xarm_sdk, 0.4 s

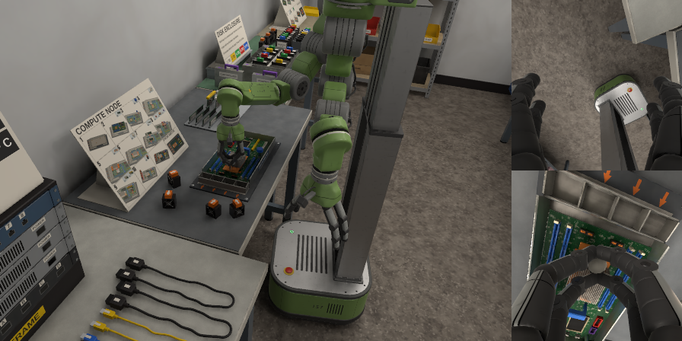R 400 202 71, -1 0 -100, 98 17 -1, 0, tips 19 -5 145, 18 5 145, -18 5 145, -18 -4 145. L 115 607 179, 0 0 -100, 81 -58 0, 126, tips 18 74 147, 18 -74 147, -18 -74 147, -18 74 147. Base. Camera 197 1362 863, 8 -81 -58, -99 -13 4
right.set_servo_cartesian([399.9, 201.9, 71.4, -179.6, 0.1, 100.1])
right.set_gripper_position(0)
right.move_thumb(18.7, -4.6, 145.2)
right.move_index(18.4, 4.5, 145.2)
right.move_middle(-18.4, 4.9, 145.3)
right.move_ring(-18.4, -4.2, 145.3)
left.set_servo_cartesian([114.8, 607.1, 179.2, 179.8, 0.0, 54.4])
left.set_gripper_position(850)
left.move_thumb(18.4, 74.0, 146.6)
left.move_index(18.4, -74.1, 146.5)
left.move_middle(-18.4, -74.1, 146.5)
left.move_ring(-18.4, 74.1, 146.5)
base.move(0.0, 0.0, 0.0)

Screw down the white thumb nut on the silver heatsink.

right.set_servo_cartesian([399.3, 201.9, 71.6, -179.6, 0.2, 99.0])
right.set_gripper_position(85)
right.move_thumb(18.5, -14.3, 146.2)
right.move_index(18.4, 14.4, 146.2)
right.move_middle(-18.4, 14.2, 146.4)
right.move_ring(-18.4, -14.4, 146.4)
left.set_servo_cartesian([114.7, 607.4, 179.1, 179.8, 0.0, 54.4])
base.move(-0.3, -0.1, 0.0)
